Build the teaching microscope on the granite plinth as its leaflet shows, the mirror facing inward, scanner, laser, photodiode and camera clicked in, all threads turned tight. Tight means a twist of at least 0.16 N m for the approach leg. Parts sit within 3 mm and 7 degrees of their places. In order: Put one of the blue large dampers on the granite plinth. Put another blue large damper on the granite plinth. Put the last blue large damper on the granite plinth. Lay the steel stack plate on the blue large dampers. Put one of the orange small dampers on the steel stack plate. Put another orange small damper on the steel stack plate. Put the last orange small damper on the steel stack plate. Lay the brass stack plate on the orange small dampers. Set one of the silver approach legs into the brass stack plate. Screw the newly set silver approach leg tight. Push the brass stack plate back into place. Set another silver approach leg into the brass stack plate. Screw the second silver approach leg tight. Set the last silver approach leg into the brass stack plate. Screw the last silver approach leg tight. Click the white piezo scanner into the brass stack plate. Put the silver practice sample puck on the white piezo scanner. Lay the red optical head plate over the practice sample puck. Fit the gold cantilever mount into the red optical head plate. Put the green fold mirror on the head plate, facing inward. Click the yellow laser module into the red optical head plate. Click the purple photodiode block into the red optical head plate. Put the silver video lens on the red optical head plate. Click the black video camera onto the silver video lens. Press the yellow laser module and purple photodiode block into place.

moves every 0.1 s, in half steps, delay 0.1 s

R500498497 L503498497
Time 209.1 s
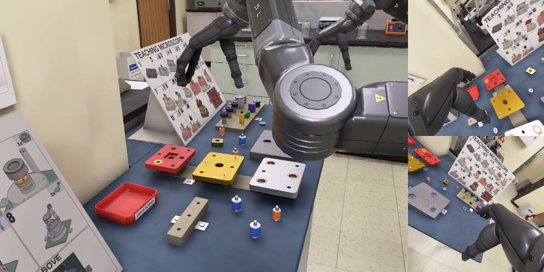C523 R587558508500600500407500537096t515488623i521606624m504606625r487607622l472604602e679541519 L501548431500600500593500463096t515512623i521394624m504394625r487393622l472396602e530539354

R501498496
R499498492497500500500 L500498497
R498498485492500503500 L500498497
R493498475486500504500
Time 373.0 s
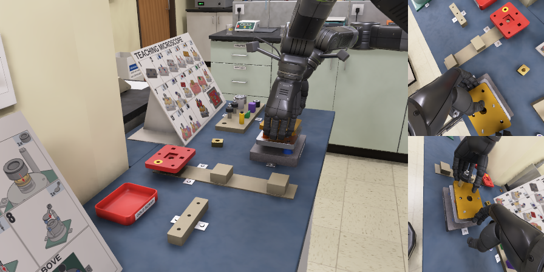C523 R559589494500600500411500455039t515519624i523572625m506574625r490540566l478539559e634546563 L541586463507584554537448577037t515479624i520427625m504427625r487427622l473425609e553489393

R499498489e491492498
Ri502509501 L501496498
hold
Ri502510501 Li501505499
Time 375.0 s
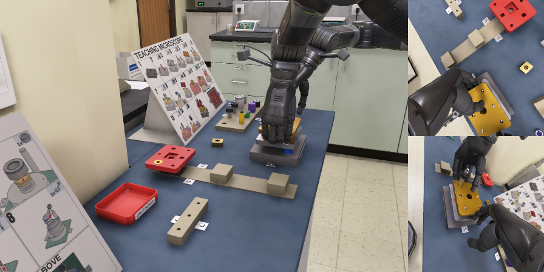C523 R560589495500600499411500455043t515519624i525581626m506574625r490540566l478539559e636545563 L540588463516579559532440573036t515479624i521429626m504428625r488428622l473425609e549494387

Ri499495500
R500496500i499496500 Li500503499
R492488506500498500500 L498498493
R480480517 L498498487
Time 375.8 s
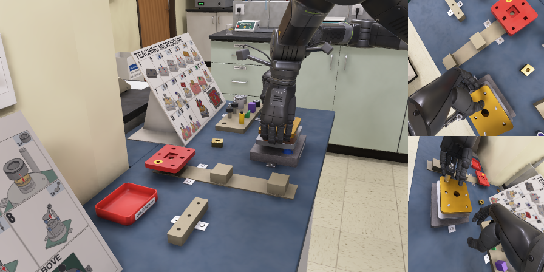C523 R550586503500600499413500451040t515519624i524574626m506574625r490540566l478539559e634544563 L539587460516579559532440573035t515479624i521430624m504428625r488428622l473425609e549494385

R422502565502492501500 L490472475495520503500
R423500563502492501500e456500480 L485468463490542505500
R425500562502492501500e452498476 L483470456486554507500i500499500e491516452
R425498562502490501500 L481472452486560509500e482536442
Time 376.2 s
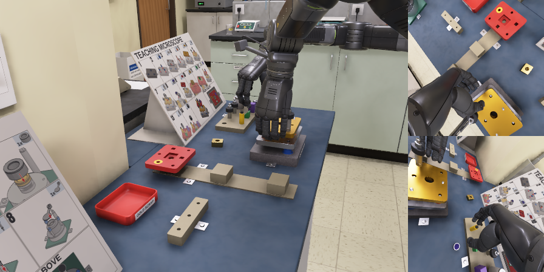C523 R533587517500600500417500445040t515519624i524574626m506574625r490540566l478539559e626545559 L537582454525582551548444568036t515479624i521429625m504428625r488427622l473425609e549493379

R434500554502492501500 L481476449485562511500e489530445
R448498542502494501500 L481474452487562512500e503508454
R464498529 L485474453490562515500e510500455
R476496521502498501500 L488474453492562515500e512500450
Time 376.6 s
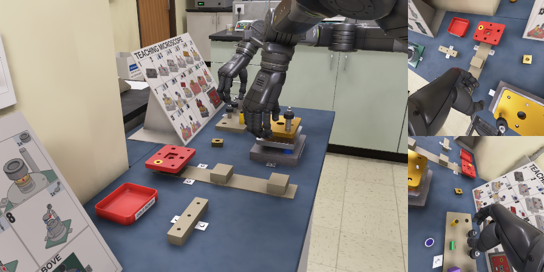C523 R519587528501600500420500440040t515519624i524574626m506574625r490540566l478539559e615545553 L533577443536589528578455543036t515479624i521428625m504428625r488427622l473425609e548497367

L487474451492562515500e513504445
R497496503 L485474453494562516500e516508442
L487476451495564517500e518514434
R501498498 L488476450498564517500e522520429
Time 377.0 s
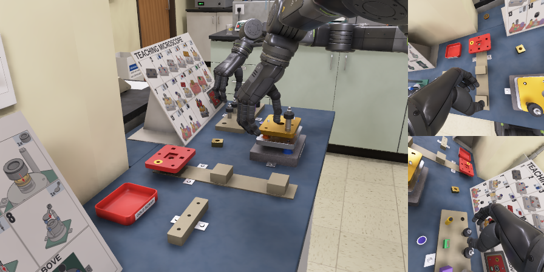C523 R517587530500600500420500440040t515519624i524574626m506574625r490540566l478539559e611545551 L529572432533594507594467505036t515479624i521428625m504428625r488427622l473425609e551498355

L488474450501562517500
L488476450503562518500
L488474450504562517500
L488474450505562515500
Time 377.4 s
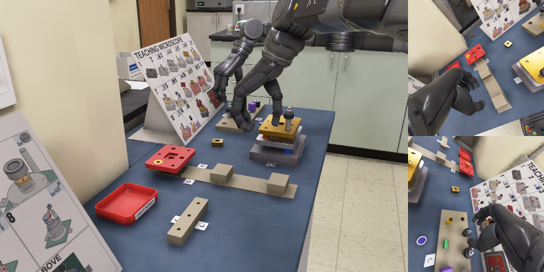C523 R517587530500600500420500440040t515519624i524574626m506574625r490540566l478539559e611545551 L526567421520598495590479461036t515479624i521428625m504428625r488427622l473425609e557504339

L489476448508562515500
L488476447510562516500e541556435
L487476448509562514500
L488476453511558512500
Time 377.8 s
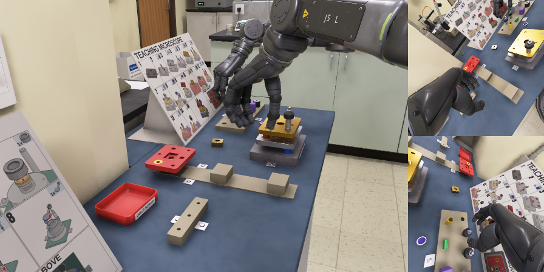C523 R517587530500600500420500440040t515519624i524574626m506574625r490540566l478539559e611545551 L523562410507600495565492424036t515479624i521428625m504428625r488427622l473425609e565516323

L490480460509548508500
L494486471506534505500
L498490485503518503500
L501496496502506501500
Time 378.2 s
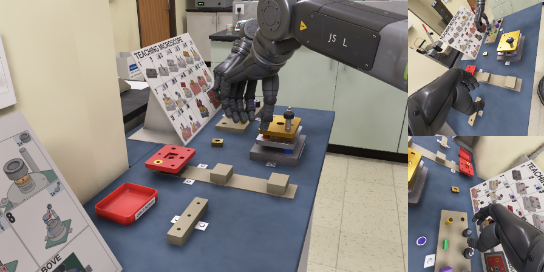C523 R517587530500600500420500440040t515519624i524574626m506574625r490540566l478539559e611545551 L520559402500600500539500408036t515479624i521428625m504428625r488427622l473425609e570524316

hold
hold
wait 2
R503498503
hold
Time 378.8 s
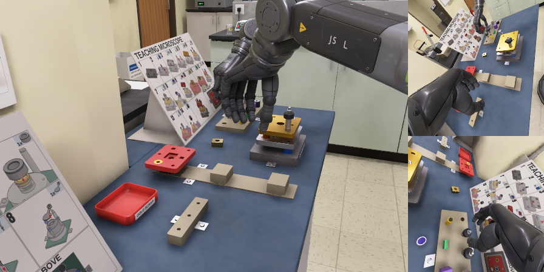C523 R517587530500600500420500440040t515519624i524574626m506574625r490540566l478539559e611545551 L520559402500600500538500407036t515479624i521428625m504428625r488427622l473425609e570525316

hold
hold
R503512503 L502498501
R503528503499500502500
R503536503
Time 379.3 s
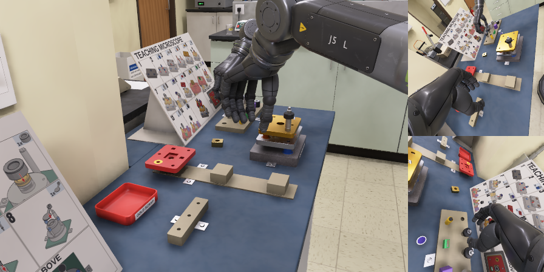C523 R517588530500600500420500440040t515519624i524574626m506574625r490540566l478539559e611546551 L520559402500600500538500407036t515479624i521428625m504428625r488427622l473425609e570525316

R503534500
R503526500
R503518500
hold
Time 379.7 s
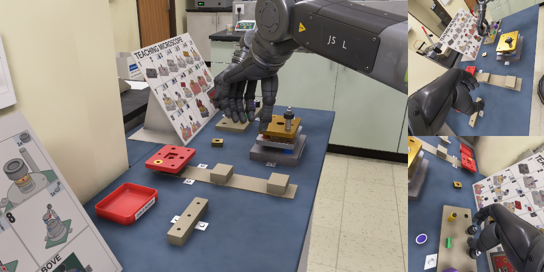C523 R517595530500600500420500440040t515519624i524574626m506574625r490540566l478539559e612550551 L520559402500600500538500407036t515479624i521428625m504428625r488427622l473425609e570525316

R502502501
hold
hold
R501498498t500502500i500496500m501497500
R501500498t500505500i500494500m501495500
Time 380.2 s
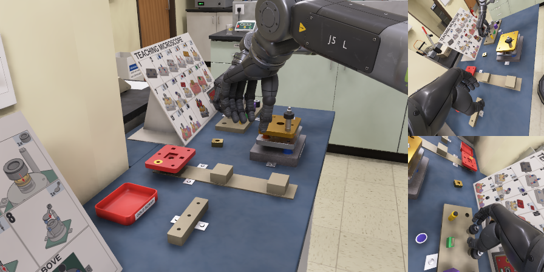C523 R517597530500600500420500440040t515519624i524574626m506574625r490540566l478539559e612551551 L520559402500600500538500407036t515479624i521428625m504428625r488427622l473425609e570525316

Ri500493500
Rt500504500i500493500m500495500
Rt500504500i500493500m500495500
Rt500504500i500493500m500495500
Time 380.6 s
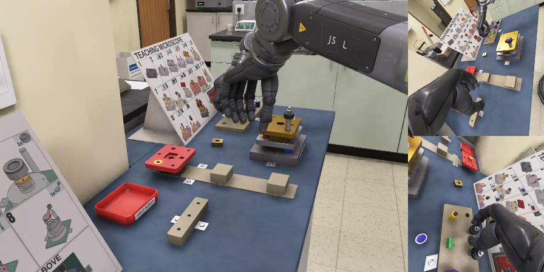C523 R517597530500600500420500440029t515524624i524567626m507569625r490540566l478539559e612551550 L520559402500600500538500407036t515479624i521428625m504428625r488427622l473425609e570525316

Rt500504500i500493500m500495500
Rt500502500i500498499m500495500
Rt500499500m500495500
R503496500m500497500
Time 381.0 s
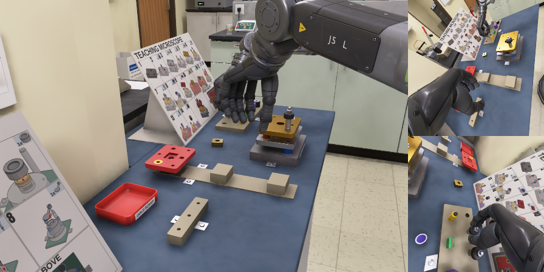C523 R517597530500600500420500440022t515526625i524562626m507563625r490540566l478539559e612551550 L520559402500600500538500407036t515479624i521428625m504428625r488427622l473425609e570525316

R503486500t501507499i499494499m500499499
R503472500500498500500t501513497i499492499m499498498r500500497l501501498
R507452492500494500500t501511498i499494499
R510440479500486500500t501510498i499493499r500500497l501500497
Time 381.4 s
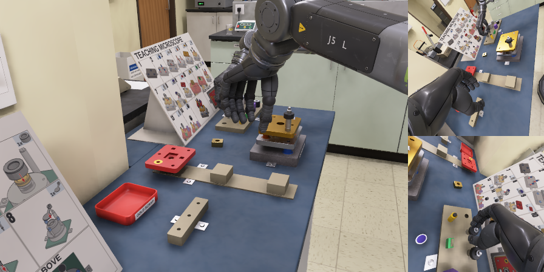C523 R517595530500600500420500439020t515526625i524561626m507562625r490540565l479539559e612550551 L520559402500600500538500407036t515479624i521428625m504428625r488427622l473425609e570525316

R520436456500472500500i499493498m500497499r500500497l500500498e491470498
R529442433500460500500t502510498l500500498
R535454417500452500500i498492497r500500497l500500498
R538464411500448500500t502511497m500496499r500500497l501501498
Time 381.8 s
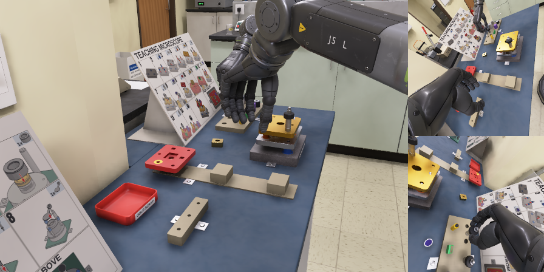C523 R521582521500600500433500426019t514527624i525560626m506562625r490540561l479540556e611544550 L520559402500600500538500407036t515479624i521428625m504428625r488427622l473425609e570525316

R539472409498448499500t503513497i498492497l501501498
R539476409498448499500r500501497l500501498
R539478409500448500500i498491497l500500498e470492474
R539478409500448500500l500500498e467488471
